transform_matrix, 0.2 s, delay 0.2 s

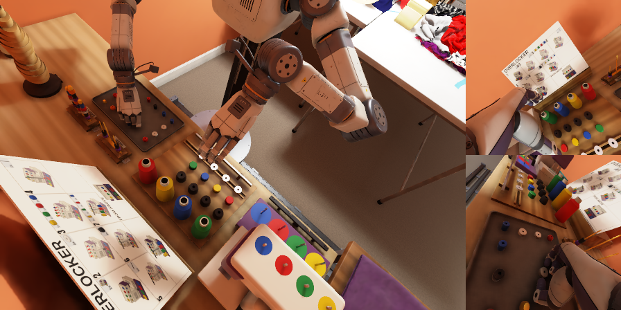R 497 -81 760, 0 0 -100, 51 86 0, 14, tips 17 27 106, 17 68 108, 6 43 75, -10 40 66, -22 39 60. L 500 290 1074, 0 0 -100, -100 0 0, 96, tips 15 12 123, 21 -106 124, 4 -106 125, -13 -107 122, -28 -104 102. Base. Camera 790 448 1550, -50 -19 -85, -65 73 22
right matrix: -0.862 0.506 0.002 0.497 0.506 0.862 0.000 -0.081 -0.001 0.001 -1.000 0.760; gripper: 0.014; thumb: 0.017 0.027 0.106; index: 0.017 0.068 0.108; middle: 0.006 0.043 0.075; ring: -0.010 0.040 0.066; little: -0.022 0.039 0.060
left matrix: 0.001 -1.000 -0.001 0.500 -1.000 -0.001 0.000 0.290 0.000 0.001 -1.000 1.074; gripper: 0.096; thumb: 0.015 0.012 0.123; index: 0.021 -0.106 0.124; middle: 0.004 -0.106 0.125; ring: -0.013 -0.107 0.122; little: -0.028 -0.104 0.102
base: 0.000 0.000 0.000

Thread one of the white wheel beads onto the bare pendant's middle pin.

right matrix: -0.862 0.506 0.003 0.497 0.506 0.862 0.000 -0.081 -0.003 0.001 -1.000 0.759; gripper: 0.009; thumb: 0.018 0.032 0.106; index: 0.018 0.062 0.107; ring: -0.010 0.041 0.066; little: -0.021 0.039 0.060
